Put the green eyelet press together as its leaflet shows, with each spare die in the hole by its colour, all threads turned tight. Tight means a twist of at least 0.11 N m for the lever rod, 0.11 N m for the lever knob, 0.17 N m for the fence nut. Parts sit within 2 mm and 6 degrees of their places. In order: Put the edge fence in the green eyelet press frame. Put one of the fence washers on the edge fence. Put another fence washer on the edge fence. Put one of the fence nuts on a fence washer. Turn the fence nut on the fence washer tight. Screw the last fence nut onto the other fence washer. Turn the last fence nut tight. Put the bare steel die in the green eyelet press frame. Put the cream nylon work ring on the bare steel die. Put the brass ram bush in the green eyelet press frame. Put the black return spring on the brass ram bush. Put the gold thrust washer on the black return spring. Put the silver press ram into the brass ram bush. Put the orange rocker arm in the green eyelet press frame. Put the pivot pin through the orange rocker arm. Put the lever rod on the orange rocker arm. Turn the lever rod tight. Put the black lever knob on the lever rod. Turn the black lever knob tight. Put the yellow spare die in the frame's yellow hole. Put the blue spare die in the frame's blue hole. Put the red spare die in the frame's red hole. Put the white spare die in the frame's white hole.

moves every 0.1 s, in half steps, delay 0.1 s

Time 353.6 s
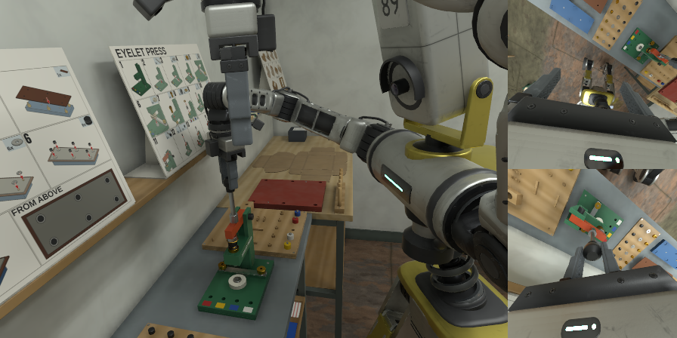C520 R478578433500600500543500410031e518541490 L494522346500600500495500600110e551494310

R500500500500616500500
R500500500499616498500e507484499
R500500500499618498500
R500500500500618500500
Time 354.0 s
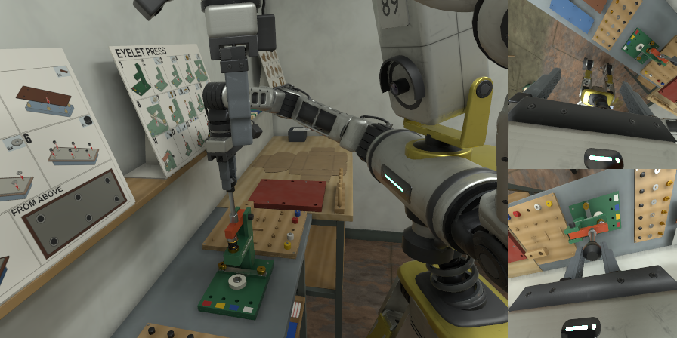C520 R478578433500600500461500408031e519537490 L494522346500600500495500600110e551494310

R500500500500618500500
R500500500500618500500e508484501
R500500500500618500500
R500500500500616500500
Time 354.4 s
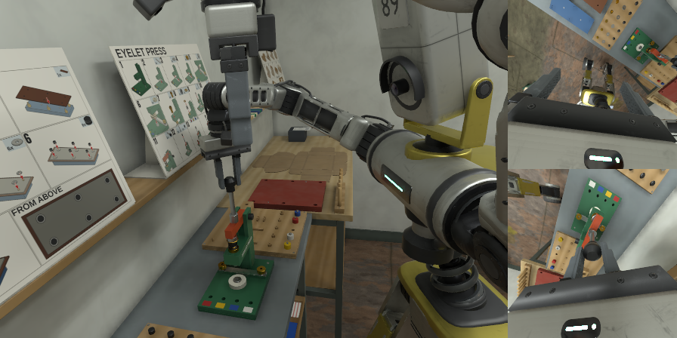C520 R478578432500600500405500470031e520535489 L494522346500600500495500600110e551494310

R500500500500616500500e508486501
R500500500500618500500
R500500500500618500500e510482500
R500500500498616501500
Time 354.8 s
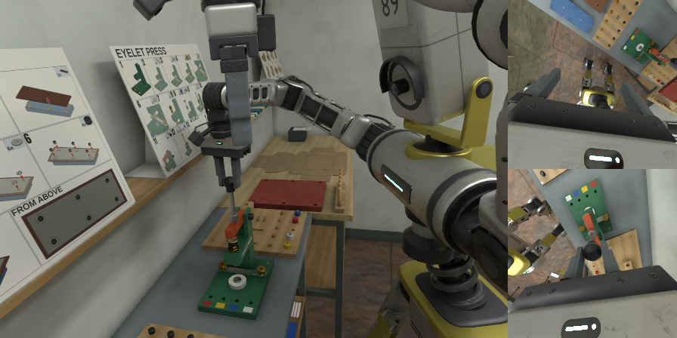C520 R478578432500600500415500553031e521532489 L494522346500600500495500600110e551494310

R500500500498616501500
R500500500500618500500e510482497
R500500500500618500500
R500500500500618500500
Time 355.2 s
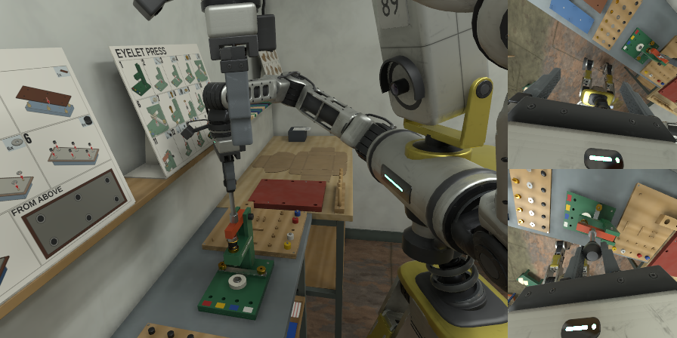C520 R478578433500600500485500599031e523528488 L494522346500600500495500600110e551494310

R501500502498616501500e510480497
R500500500498616501500
R500500500500618500500
R500500500500618500500e511478491
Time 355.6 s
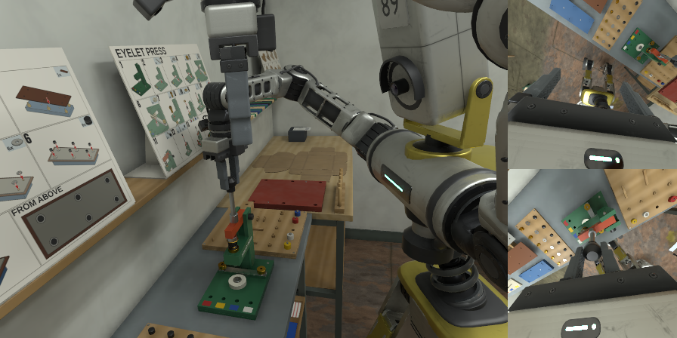C520 R478578433500600500565500576031e525524487 L494522346500600500495500600110e551494310

R500500500498618501500
R500500500498616501500
R500500500500608500500e511476488
R500500500500570500500
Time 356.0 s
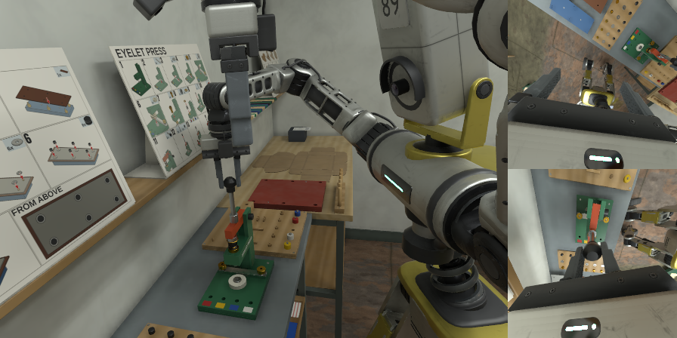C520 R478578433500600500600500499031e527520485 L494522346500600500495500600110e551494310

hold
R500500500500504500500
hold
R500500500500500500510
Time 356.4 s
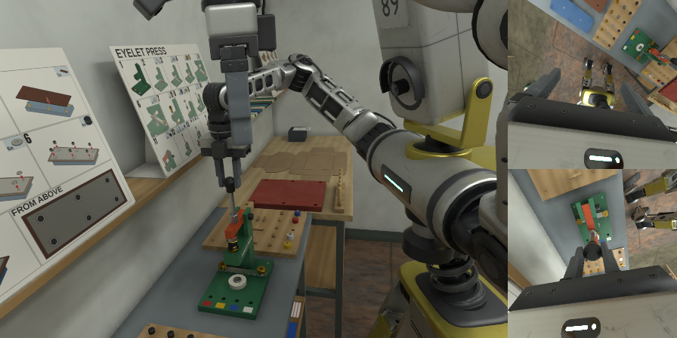C520 R478578433500600500595500469031e528518484 L494522346500600500495500600110e551494310

R500500500500494500508
R500498500500482500500
R500500500500444500500
R500500500500406500500
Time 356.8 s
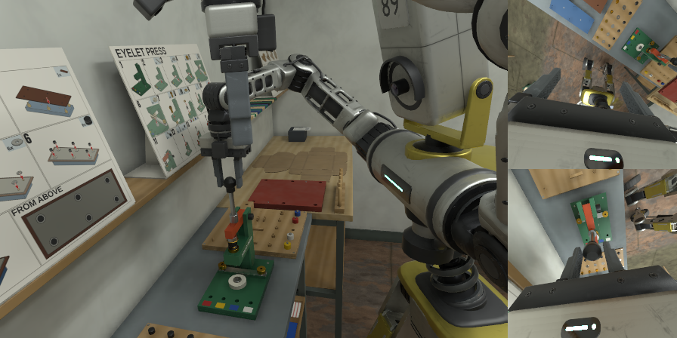C520 R478578432500600500597500474039e528518484 L494522346500600500495500600110e551494310

R500500500500386500500e492520512
R500500503500384500500
R500500500500382500500
R500502500500382500500e492520506
